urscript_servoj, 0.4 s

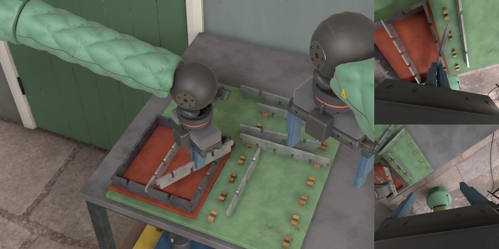R joints 108 40 -90 105 -74 97 -114, 730 -122 1069, 0 0 -100, 0 -100 0, 110. L joints 105 43 -111 111 96 -76 54, 731 165 838, 0 0 -100, -19 -98 0, 5. Torso joints 526. Camera 212 -398 1708, 47 53 -70, 71 -70 -5
servoj([1.8829, 0.6965, -1.5682, 1.8384, -1.2930, 1.6992, -1.9816]) # right
rq_move(0) # right
servoj([1.8279, 0.7535, -1.9368, 1.9288, 1.6696, -1.3280, 0.9357]) # left
rq_move(244) # left
set_torso([0.526])

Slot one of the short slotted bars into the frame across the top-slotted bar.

servoj([1.8835, 0.6958, -1.5679, 1.8367, -1.2924, 1.7001, -1.9823]) # right
servoj([1.8310, 0.8366, -1.9332, 2.0078, 1.6526, -1.3474, 0.3625]) # left
rq_move(255) # left
